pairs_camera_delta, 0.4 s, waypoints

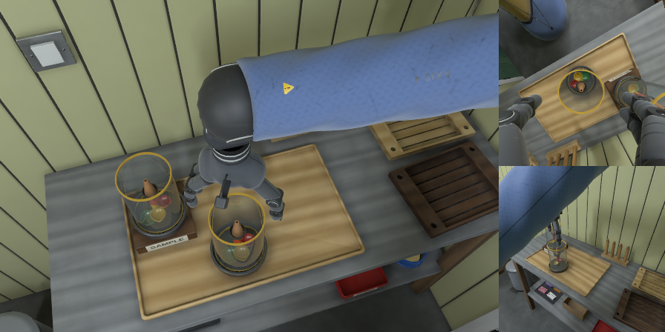R -28 69 802, 0 53 85, -97 -22 14, 140, tips 0 -82 176, 15 80 178, -15 80 178. Base. Camera 982, -1 -53 -85

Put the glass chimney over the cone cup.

position x=-1 y=-8 z=-13 rotation rx=-0.2 ry=+0.8 rz=-0.6 grip=-1 thumb thumb_x=+0 thumb_y=+0 thumb_z=+0 middle middle_x=+0 middle_y=+0 middle_z=+0 | base forward=+0 left=+0 turn_left=+0.0
